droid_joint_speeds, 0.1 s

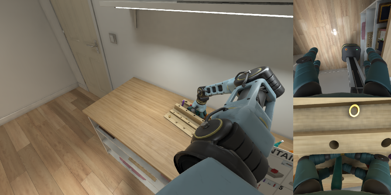R joints 33 99 -85 73 -62 44 148, 225 -680 3, -1 -4 -100, 100 -9 0, 7, tips 19 -11 109, 19 12 109, -19 7 110, -19 -7 109. L joints 116 42 -101 86 -71 98 -47, 509 213 341, 0 0 -100, 0 -100 0, 112, tips 19 66 131, 19 -66 131, -19 -66 131, -19 66 131. Torso joints 726. Base. Head -46 41. Camera 112 -62 634, 52 -54 -66, -72 -70 0

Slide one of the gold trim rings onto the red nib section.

[0.00, -0.01, 0.00, -0.02, 0.00, 0.01, -0.01, 1.00, 0.000, 0.000, 0.000, 0.000, -0.001, -0.010, 0.000, 0.000, 0.000, 0.000, 0.000, 0.000, 0.00, -0.01, 0.00, -0.01, 0.00, 0.00, 0.00, 0.00, 0.000, 0.000, 0.000, 0.000, 0.000, 0.000, 0.000, 0.000, 0.000, 0.000, 0.000, 0.000, 0.000, 0.000, 0.000, 0.00, 0.00, 0.00]
